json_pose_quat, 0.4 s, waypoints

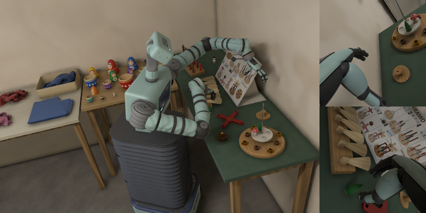R 316 223 887, 5 4 -100, 46 89 6, 46, tips 13 10 104, 18 68 105, 3 68 105. L 570 278 1023, 0 0 -100, -85 52 0, 81, tips 13 26 94, 18 -104 94, 3 -104 96. Base. Camera 674 -1178 1897, -37 74 -57, 93 34 -16
{"right": {"position": [0.316, 0.223, 0.887], "rotation": [0.020, 0.236, 0.971, 0.024], "gripper": 0.046, "thumb": [0.013, 0.010, 0.104], "index": [0.018, 0.068, 0.105], "middle": [0.003, 0.068, 0.105]}, "left": {"position": [0.570, 0.278, 1.023], "rotation": [0.001, -0.488, 0.873, 0.001], "gripper": 0.081, "thumb": [0.013, 0.026, 0.094], "index": [0.018, -0.104, 0.094], "middle": [0.003, -0.104, 0.096]}, "base": [0.000, 0.000, 0.000]}

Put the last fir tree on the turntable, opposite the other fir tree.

{"right": {"position": [0.316, 0.224, 0.836], "rotation": [0.019, 0.245, 0.969, 0.025], "gripper": 0.033, "thumb": [0.013, 0.016, 0.104], "index": [0.018, 0.061, 0.105], "middle": [0.003, 0.062, 0.105]}, "left": {"rotation": [0.004, -0.488, 0.873, 0.005], "thumb": [0.012, 0.026, 0.094], "middle": [0.004, -0.104, 0.095]}, "base": [0.000, 0.001, 0.000]}
